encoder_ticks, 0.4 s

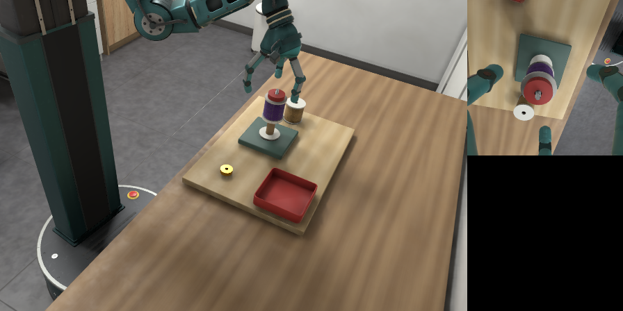R joints -35 19 101 -27 -89 -142, 466 212 1000, 0 0 -100, -98 18 0, 114, tips 0 -66 153, 57 33 153, -57 33 153. Torso joints 810. Base. Camera 845 -594 1520, -38 65 -65, 82 57 9
1646,2260,3196,1736,1032,436,114,0,-66,153,57,33,153,-57,33,153,810,0,0,2048

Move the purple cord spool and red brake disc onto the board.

1638,2281,3157,1734,1047,452,115,0,-66,153,57,33,153,-57,33,153,810,0,0,2048
